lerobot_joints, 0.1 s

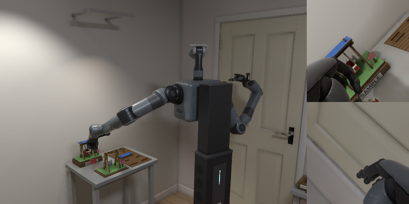R joints -17 12 91 128 -82 65 -139, 243 -532 601, 94 35 3, 34 -92 21, 96, tips 17 -13 122, 29 106 123, 6 107 125, -18 107 121. L joints -16 73 -11 93 68 -28 4, 465 565 117, 2 0 -100, -100 -1 -2, 3, tips 17 -31 108, 25 -57 110, 6 -44 67, -13 -41 60. Torso joints 756. Base. Camera -1169 1048 776, 85 -50 -18, -51 -86 0
{"right_j1.pos": -16.8, "right_j2.pos": 11.9, "right_j3.pos": 90.7, "right_j4.pos": 127.5, "right_j5.pos": -81.8, "right_j6.pos": 64.7, "right_j7.pos": -139.3, "right_grip.pos": 100, "right_thumb_x.pos": 16.8, "right_thumb_y.pos": -12.7, "right_thumb_z.pos": 121.9, "right_index_x.pos": 29.1, "right_index_y.pos": 105.9, "right_index_z.pos": 123.5, "right_middle_x.pos": 5.6, "right_middle_y.pos": 107.0, "right_middle_z.pos": 124.6, "right_ring_x.pos": -18.0, "right_ring_y.pos": 106.8, "right_ring_z.pos": 121.1, "left_j1.pos": -15.6, "left_j2.pos": 72.6, "left_j3.pos": -10.8, "left_j4.pos": 92.6, "left_j5.pos": 67.7, "left_j6.pos": -27.7, "left_j7.pos": 4.4, "left_grip.pos": 3, "left_thumb_x.pos": 17.0, "left_thumb_y.pos": -31.0, "left_thumb_z.pos": 108.0, "left_index_x.pos": 24.8, "left_index_y.pos": -56.7, "left_index_z.pos": 109.7, "left_middle_x.pos": 5.6, "left_middle_y.pos": -44.4, "left_middle_z.pos": 67.1, "left_ring_x.pos": -13.4, "left_ring_y.pos": -41.5, "left_ring_z.pos": 60.2, "t1.pos": 755.9, "forward.pos": 0.0, "left.pos": 0.0, "turn_left.pos": 0.0}

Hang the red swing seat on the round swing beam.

{"right_j1.pos": -16.9, "right_j2.pos": 11.9, "right_j3.pos": 90.7, "right_j4.pos": 127.5, "right_j5.pos": -81.8, "right_j6.pos": 64.7, "right_j7.pos": -139.3, "right_grip.pos": 100, "right_thumb_x.pos": 16.8, "right_thumb_y.pos": -12.7, "right_thumb_z.pos": 121.9, "right_index_x.pos": 29.1, "right_index_y.pos": 105.9, "right_index_z.pos": 123.5, "right_middle_x.pos": 5.6, "right_middle_y.pos": 107.0, "right_middle_z.pos": 124.6, "right_ring_x.pos": -18.0, "right_ring_y.pos": 106.8, "right_ring_z.pos": 121.1, "left_j1.pos": -14.8, "left_j2.pos": 75.7, "left_j3.pos": -10.7, "left_j4.pos": 91.4, "left_j5.pos": 85.2, "left_j6.pos": -28.6, "left_j7.pos": -16.0, "left_grip.pos": 0, "left_thumb_x.pos": 17.8, "left_thumb_y.pos": -35.6, "left_thumb_z.pos": 106.2, "left_index_x.pos": 24.8, "left_index_y.pos": -52.6, "left_index_z.pos": 107.7, "left_middle_x.pos": 5.6, "left_middle_y.pos": -44.4, "left_middle_z.pos": 67.0, "left_ring_x.pos": -13.2, "left_ring_y.pos": -41.5, "left_ring_z.pos": 60.1, "t1.pos": 755.9, "forward.pos": 0.0, "left.pos": 0.0, "turn_left.pos": 0.0}
